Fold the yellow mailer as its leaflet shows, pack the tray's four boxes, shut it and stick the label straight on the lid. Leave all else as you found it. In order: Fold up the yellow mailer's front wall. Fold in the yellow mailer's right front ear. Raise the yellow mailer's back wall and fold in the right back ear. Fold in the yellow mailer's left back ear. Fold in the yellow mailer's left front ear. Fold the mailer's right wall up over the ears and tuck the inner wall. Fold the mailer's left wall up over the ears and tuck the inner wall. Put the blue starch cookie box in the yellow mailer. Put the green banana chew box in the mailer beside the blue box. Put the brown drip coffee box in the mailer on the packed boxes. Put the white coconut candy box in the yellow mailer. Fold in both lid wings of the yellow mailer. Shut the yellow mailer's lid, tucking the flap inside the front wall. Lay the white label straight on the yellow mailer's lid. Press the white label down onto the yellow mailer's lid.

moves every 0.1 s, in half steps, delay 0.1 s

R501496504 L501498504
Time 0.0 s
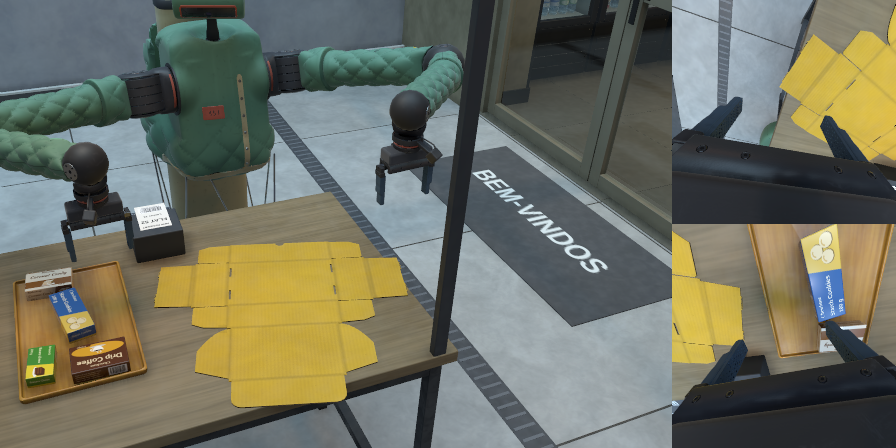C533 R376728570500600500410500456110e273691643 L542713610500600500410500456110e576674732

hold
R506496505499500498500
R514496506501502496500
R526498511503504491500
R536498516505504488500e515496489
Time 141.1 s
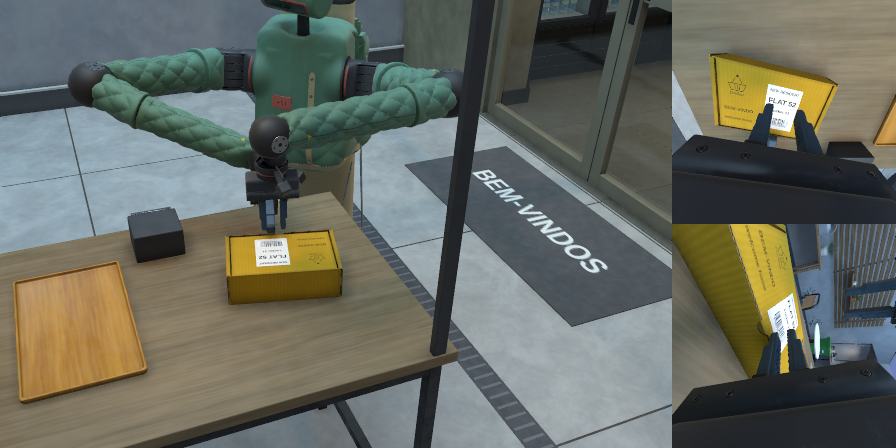C533 R463736613513534407505406466011e341679698 L468717580500600500401500486030e570664656

R497542524e496534493 L498588501
R501554502e504546486 L498586501
R501540489 L498568501
R500518487 L501550502498500501500
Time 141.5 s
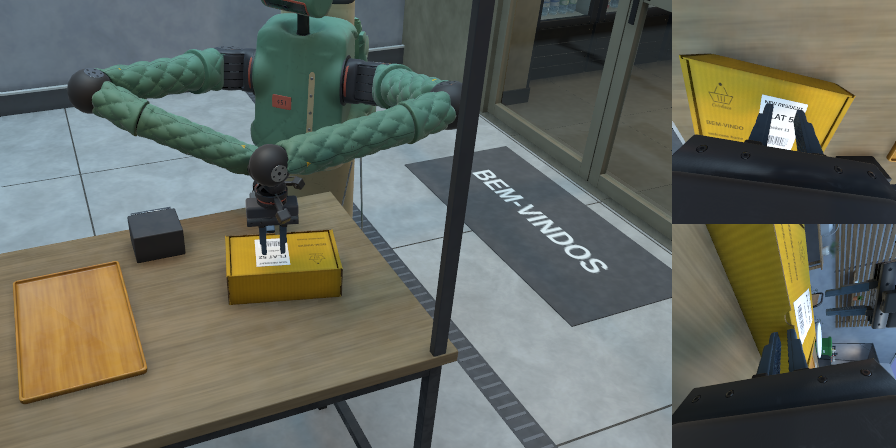C533 R463746614513534407505406466011e341685696 L468736580501600501401501486030e571672654

R500500494 L499528504
L499520504
R500496500 L499510503
hold
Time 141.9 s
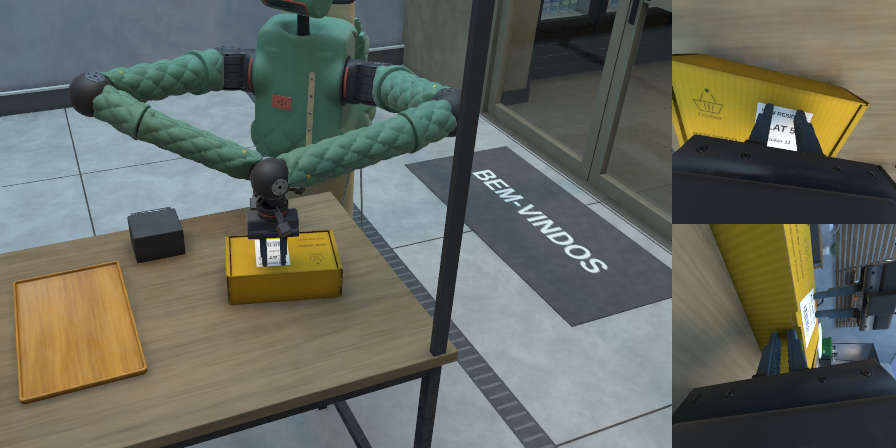C533 R464746613513534407505406466011e342685696 L468740580500600500401500486030e572674653

hold
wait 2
L497504509
L495504523
R498498501 L493506538
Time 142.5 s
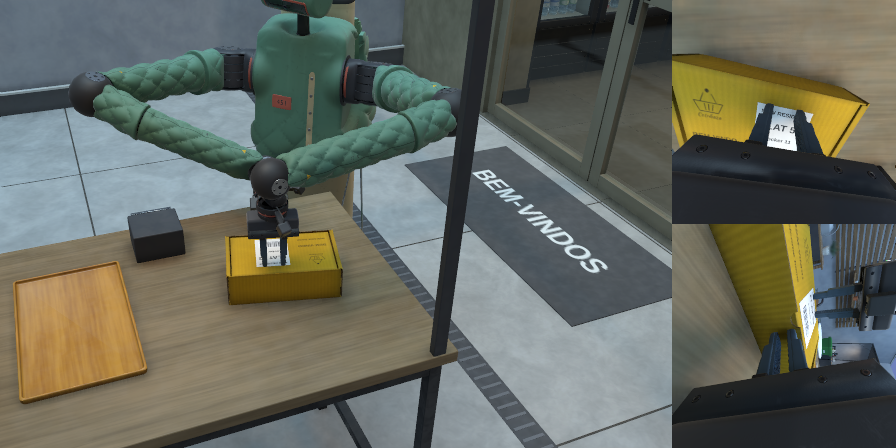C533 R464746613513534407505406466012e342685696 L468740580500600499401500486030e572674653

L493504544
L492504547
L492504547
L494504546
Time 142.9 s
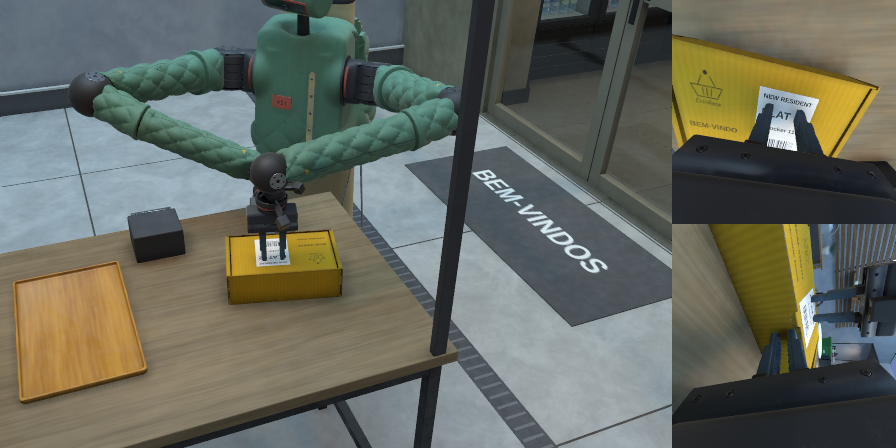C533 R463746613513534407505406466011e341685696 L467740588500600498401500486030e575674654

L494504542
L493504544
L492504542
L491504545
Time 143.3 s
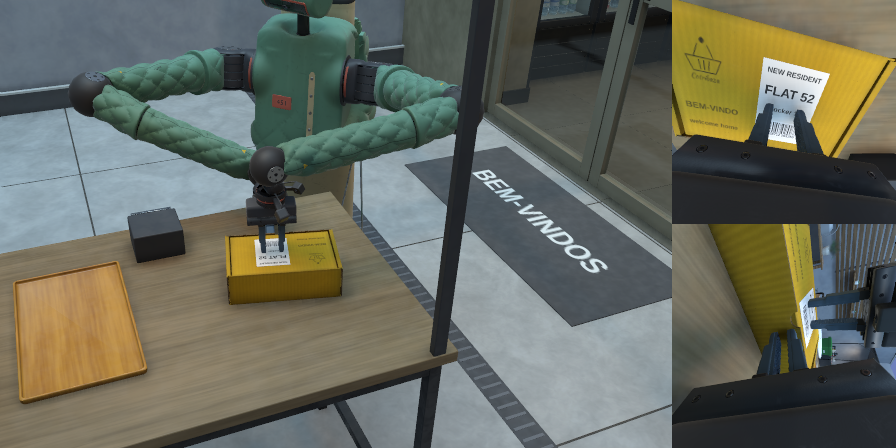C533 R463746613513534407505406466011e341685696 L466740596500600498401500486030e578673655

L492504542
L494504533
hold
hold
